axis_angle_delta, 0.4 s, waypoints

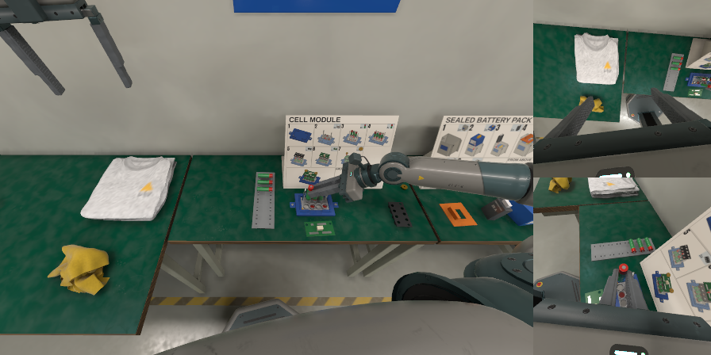R 486 -264 930, 33 62 -71, 85 -52 -5, 16. L 636 258 1301, 0 0 -100, 0 -100 0, 128. Base. Camera 128 -18 1534, 59 -13 -79, -22 -98 0

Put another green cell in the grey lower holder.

right position: -0.2 -0.4 0.1; rotation: -0.22 -0.60 0.77 4.5; gripper: 0.0
left position: 0.0 0.0 0.0
base: 0.0 0.0 0.0
